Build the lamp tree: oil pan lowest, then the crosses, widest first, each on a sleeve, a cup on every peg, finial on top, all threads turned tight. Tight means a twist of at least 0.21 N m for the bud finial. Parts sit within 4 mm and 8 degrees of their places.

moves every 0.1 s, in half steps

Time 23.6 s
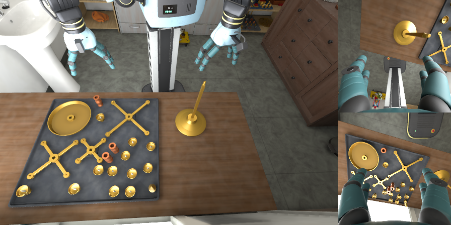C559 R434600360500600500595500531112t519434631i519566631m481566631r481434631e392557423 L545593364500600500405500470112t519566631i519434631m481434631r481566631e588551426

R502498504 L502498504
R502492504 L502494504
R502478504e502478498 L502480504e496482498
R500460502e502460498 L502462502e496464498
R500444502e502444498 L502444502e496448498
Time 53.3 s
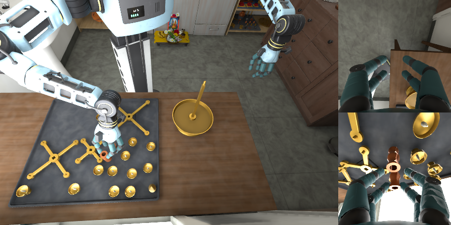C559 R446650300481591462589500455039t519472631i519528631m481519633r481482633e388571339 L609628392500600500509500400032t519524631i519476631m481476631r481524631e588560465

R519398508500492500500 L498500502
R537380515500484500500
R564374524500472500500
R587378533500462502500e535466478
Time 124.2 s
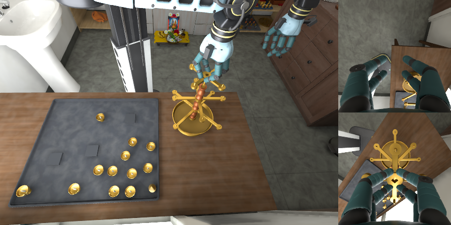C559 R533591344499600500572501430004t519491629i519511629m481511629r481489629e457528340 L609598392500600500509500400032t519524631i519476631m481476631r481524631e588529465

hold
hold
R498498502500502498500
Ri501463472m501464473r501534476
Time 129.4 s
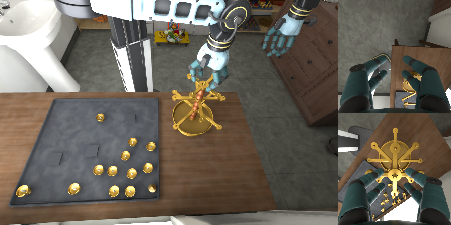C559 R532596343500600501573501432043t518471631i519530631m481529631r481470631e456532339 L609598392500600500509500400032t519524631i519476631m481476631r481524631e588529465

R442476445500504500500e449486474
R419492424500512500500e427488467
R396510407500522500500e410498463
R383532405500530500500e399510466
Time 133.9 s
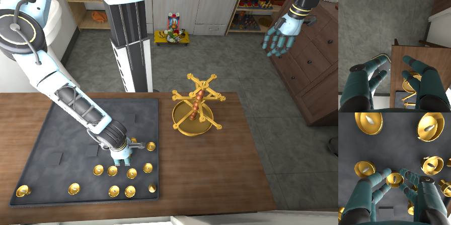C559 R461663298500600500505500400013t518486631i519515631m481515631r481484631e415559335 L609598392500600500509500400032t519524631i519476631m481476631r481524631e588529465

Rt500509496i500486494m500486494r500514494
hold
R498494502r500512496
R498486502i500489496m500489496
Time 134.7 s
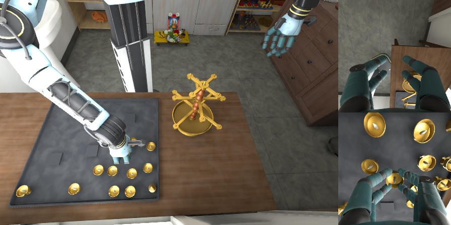C559 R462657299500600499505499400010t519488630i519514630m481514630r481486630e412556334 L609598392500600500509500400032t519524631i519476631m481476631r481524631e588529465

R538420535e490454487
R558406553
R574396569
R583388581
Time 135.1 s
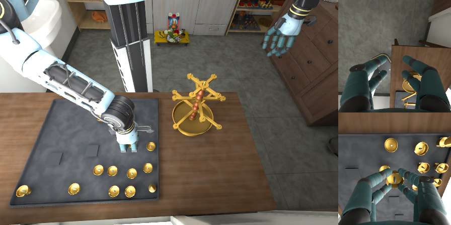C559 R471642307500600499505499400010t519488630i519514630m481514630r481486630e409548332 L609598392500600500509500400032t519524631i519476631m481476631r481524631e588529465

R586384587
R586384591e534454488
R587386595
R589392597
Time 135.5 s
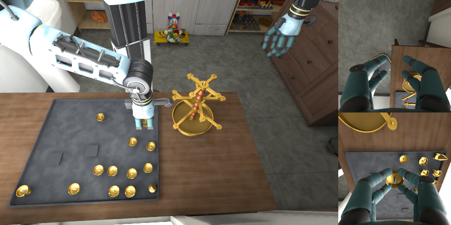C559 R485624321500600499505499400010t519488630i519514630m481514630r481486630e413541330 L609598392500600500509500400032t519524631i519476631m481476631r481524631e588529465

R592398602
R595406600
R593420594
R587434583e586476504
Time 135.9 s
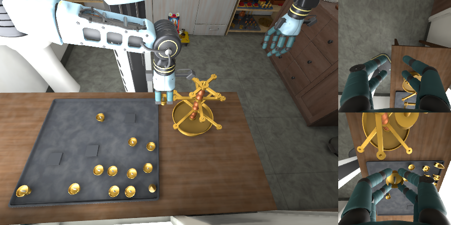C559 R498611335500600499505499400010t519488630i519514630m481514630r481486630e424536330 L609598392500600500509500400032t519524631i519476631m481476631r481524631e588529465

R573456563 Le501502494
R555474545
R535488526
hold
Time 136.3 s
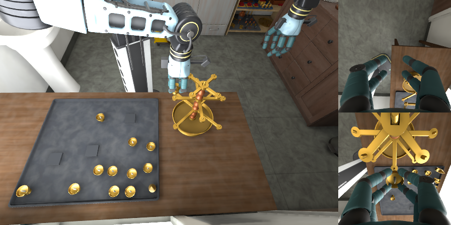C559 R509605343499600499505499400010t519488630i519514630m481514630r481486630e435533331 L609598392500600500509500400032t519524631i519476631m481476631r481524631e588530465

hold
hold
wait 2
Rt499506498m501488495r501512495
hold
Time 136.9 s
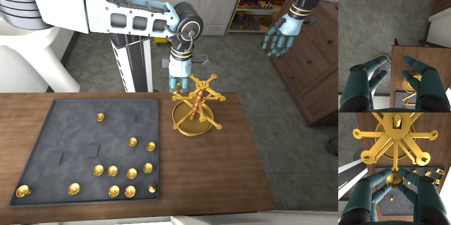C559 R510605344500600500505500400010t519488630i519514630m481514630r481486630e436533331 L609598392500600500509500400032t519524631i519476631m481476631r481524631e588530465

R496498500
R494498499
hold
hold
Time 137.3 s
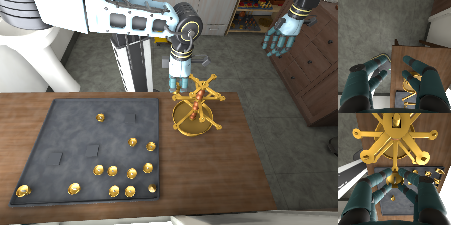C559 R510605343500600500505500400010t519488630i519514630m481514630r481486630e436533331 L609598392500600500509500400032t519524631i519476631m481476631r481524631e588530465

hold
R498514500
R498528500
R498534500
R496532500
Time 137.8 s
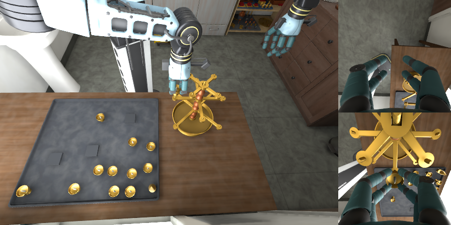C559 R510609343500600500505500400010t519488630i519514630m481514630r481486630e436535331 L609598392500600500509500400032t519524631i519476631m481476631r481524631e588530465

R496526500498502500500
R498520502
R498516504
R498512504500502500500
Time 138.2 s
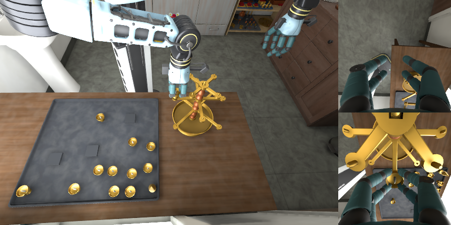C559 R510612343500600499504499400010t519488630i519514630m481514630r481486630e437537331 L609598392500600500509500400032t519524631i519476631m481476631r481524631e588530465

hold
hold
hold
hold
R496498502t500504499i501491497m501491497r501509497
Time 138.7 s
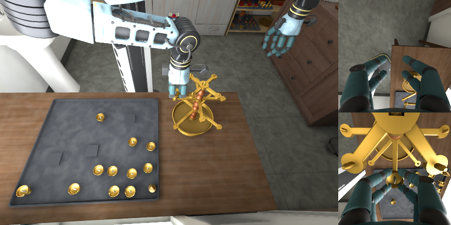C559 R510614344499600499503499400010t519488630i519514630m481514630r481486630e437538332 L609598392500600500509500400032t519524631i519476631m481476631r481524631e588530465

Rt500501500i500497499m500497499r500503499
R496494502t500499500i500501500m500501500r500499500
R498492502t500497500i500503500m500503500r500497500
R498488502t500495500i500505500m500505500r500495500
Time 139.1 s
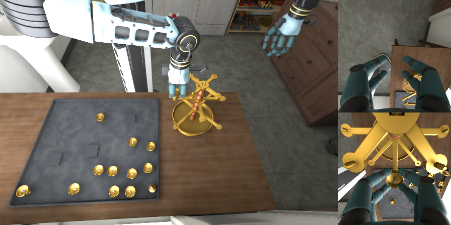C559 R510613344499600499503499400014t519486631i519516630m481516631r481484631e437537332 L609598392500600500509500400032t519524631i519476631m481476631r481524631e588530465

R498484500t500484500i500515500m500515500r500485500
R498474500t500485500i500513500m500514500r500487500
R492466499t500491500i500509500m500509500r500492500
R472464499
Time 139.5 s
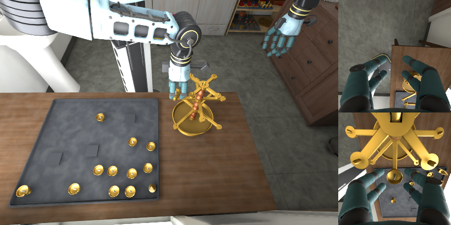C559 R510610344500600499504499400042t519470631i519529631m481529631r481471631e436536331 L609598392500600500509500400032t519524631i519476631m481476631r481524631e588530465

R444468495
R409478485
R378494475
R357520465
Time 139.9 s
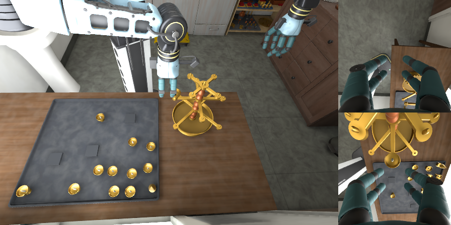C559 R501606342500600499504499400043t519471631i519529631m481529631r481471631e424534330 L609598392500600500509500400032t519524631i519476631m481476631r481524631e588530465

R348546461e364508512
R349572466
R354592474
R359604487502498502500
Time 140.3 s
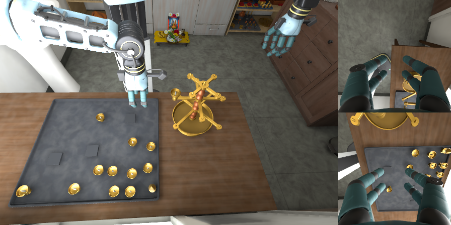C559 R475615335500600499503499400043t519471631i519530631m481529631r481471631e402536332 L608598392500600500509500400032t519524631i519476631m481476631r481524631e588530465

R359608497
R360608509500498500500
R358606521
R357602531
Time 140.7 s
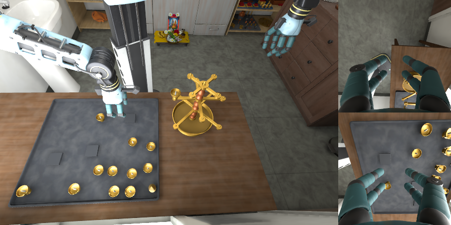C559 R453633335500600500504500400043t519471631i519530631m481529631r481471631e386541340 L609598392500600500509500400032t519524631i519476631m481476631r481524631e588530465

R358598537
R370590539
R387582537
R412568530
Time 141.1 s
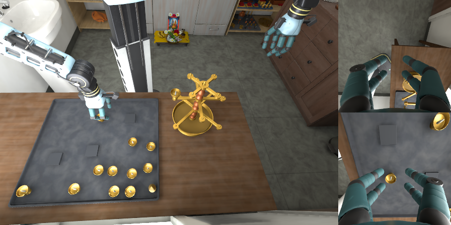C559 R432648341500600500504500400043t519471631i519530631m481529631r481471631e375543348 L608598392500600500509500400032t519524631i519476631m481476631r481524631e588530465

R437554521
R462534514
hold
hold
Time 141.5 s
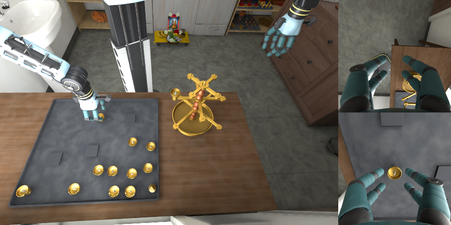C559 R424655343500600500505500400043t519471631i519530631m481529631r481471631e373543350 L608598392500600500509500400032t519524631i519476631m481476631r481524631e588530465

hold
hold
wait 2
R502500502
hold
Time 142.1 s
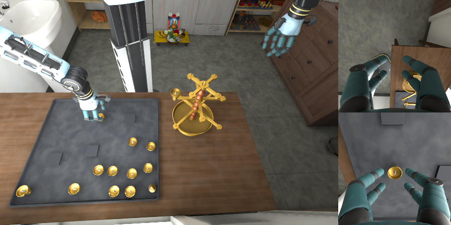C559 R424655343500600500504500400043t519471631i519530631m481529631r481471631e373543350 L608598392500600500509500400032t519524631i519476631m481476631r481524631e588530465

R502500502
hold
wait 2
R500516502t500504500i500496500m500495500r500504500
R500530502
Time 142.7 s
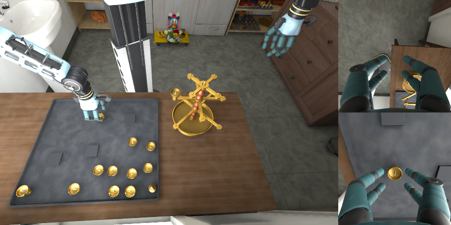C559 R424656343500600500504500400041t519471631i519529631m481529631r481472631e374544350 L608598392500600500509500400032t519524631i519476631m481476631r481524631e588530465

R500538502t500504500i500496500m500495500r500504500
R500536502t500504500i500496500m500495500r500504500
R500530502t500504500i500496500m500495500r500504500
R498522502t500504500i500496500m500495500r500504500
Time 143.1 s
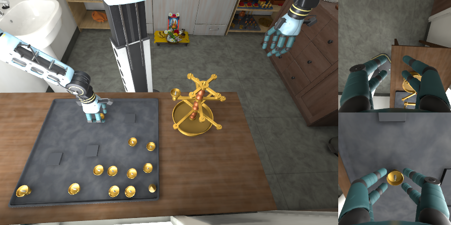C559 R424662343500600500504500400031t519477631i519524631m481522631r481477631e377547347 L609598392500600500509500400032t519524631i519476631m481476631r481524631e588530465

Rt500504500i500496500m500495500r500504500
R498506502t500504500i500496500m500495500r500504500
Rt500504500i500496500m500495500r500504500
Rt500504500i500496500m500495500r500504500
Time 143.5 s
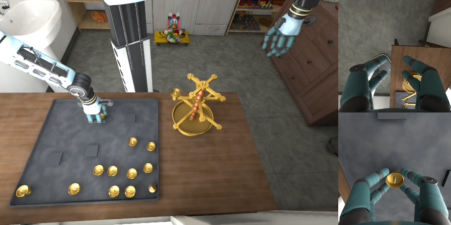C559 R424664343500600500504500400021t519482631i519519631m481517631r481481631e378548347 L608598392500600500509500400032t519524631i519476631m481476631r481524631e588530465

Rt500504500i500496500m500495500r500504500
Rt500504500i500496500m500495500r500504500
Rt500499500i500496500m500501500r500499500
Rt500502499i500498499m500496498r500503499
